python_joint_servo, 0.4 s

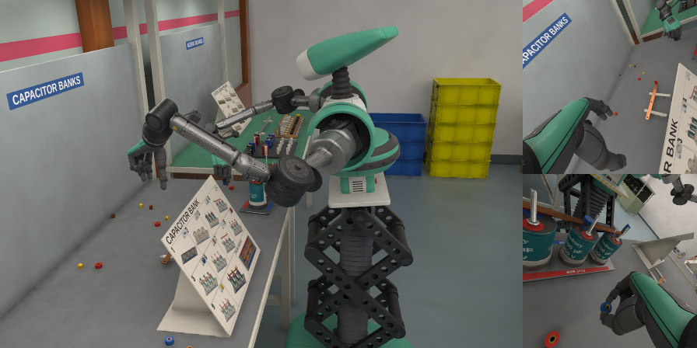R joints 93 45 -110 65 134 -81 -115, 499 -256 73, 1 0 -100, -55 83 0, 8, tips 15 31 124, 15 62 125, 7 45 63, -10 42 57, -22 41 51. L joints 73 69 -36 81 96 -89 -31, 519 418 345, 0 -1 -100, -76 65 -1, 73, tips 15 -3 125, 24 -91 126, 6 -91 126, -10 -40 66, -21 -39 59. Torso joints 265. Base. Camera 58 1493 784, 15 -92 -36, -99 -15 -3
right.servo_j([1.620, 0.783, -1.920, 1.129, 2.336, -1.416, -2.003])
right.gripper.move(0.008)
right.move_thumb(0.015, 0.031, 0.124)
right.move_index(0.015, 0.062, 0.125)
right.move_middle(0.007, 0.045, 0.063)
right.move_ring(-0.010, 0.042, 0.057)
right.move_little(-0.022, 0.041, 0.051)
left.servo_j([1.282, 1.207, -0.635, 1.405, 1.684, -1.552, -0.542])
left.gripper.move(0.073)
left.move_thumb(0.015, -0.003, 0.125)
left.move_index(0.024, -0.091, 0.126)
left.move_middle(0.006, -0.091, 0.126)
left.move_ring(-0.010, -0.040, 0.066)
left.move_little(-0.021, -0.039, 0.059)
torso.move(0.265)
base.move(0.000, 0.000, 0.000)

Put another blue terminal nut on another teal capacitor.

right.servo_j([1.811, 1.055, -1.925, 1.490, 2.297, -1.483, -1.852])
right.gripper.move(0.000)
right.move_thumb(0.016, 0.042, 0.121)
right.move_index(0.017, 0.051, 0.122)
right.move_ring(-0.010, 0.042, 0.056)
right.move_little(-0.021, 0.041, 0.052)
left.servo_j([1.281, 1.207, -0.635, 1.406, 1.684, -1.551, -0.542])
left.move_little(-0.022, -0.039, 0.058)
